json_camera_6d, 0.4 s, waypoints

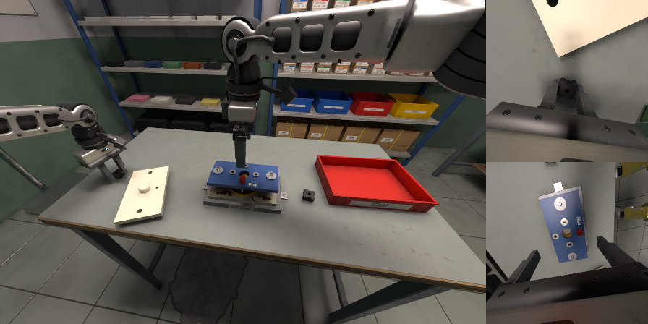R 3 -37 399, 0 77 64, -13 64 -76, 110. L -423 40 547, 0 76 65, -39 60 -70, 31. Base. Head 1 40. Camera 399, 0 -76 -64
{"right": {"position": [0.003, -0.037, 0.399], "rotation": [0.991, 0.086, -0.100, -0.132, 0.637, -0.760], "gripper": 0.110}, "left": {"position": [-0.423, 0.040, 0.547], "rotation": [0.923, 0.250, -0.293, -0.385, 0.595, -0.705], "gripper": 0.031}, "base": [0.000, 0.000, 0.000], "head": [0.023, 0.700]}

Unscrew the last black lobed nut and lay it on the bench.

{"right": {"position": [0.004, -0.002, 0.427], "rotation": [0.990, 0.092, -0.106, -0.140, 0.636, -0.759], "gripper": 0.110}, "left": {"position": [-0.423, 0.041, 0.547], "rotation": [0.923, 0.249, -0.294, -0.385, 0.596, -0.705], "gripper": 0.052}, "base": [0.000, 0.000, 0.000], "head": [0.023, 0.700]}
